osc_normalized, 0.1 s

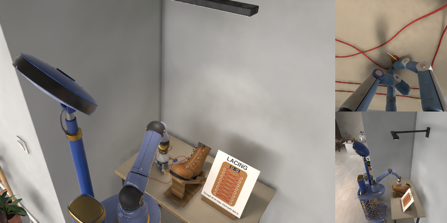R 534 195 814, 0 0 -100, -93 37 0, 19, tips 0 27 98, 13 8 137, -10 5 138. Base. Camera -470 -597 2174, 65 50 -57, 62 -78 2

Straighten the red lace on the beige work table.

[0.000, 0.001, 0.047, 0.000, 0.000, 0.000, 0.70, 0.000, -0.007, 0.004, 0.000, 0.000, 0.000, 0.000, 0.000, 0.000, 0.000, 0.000, 0.000]
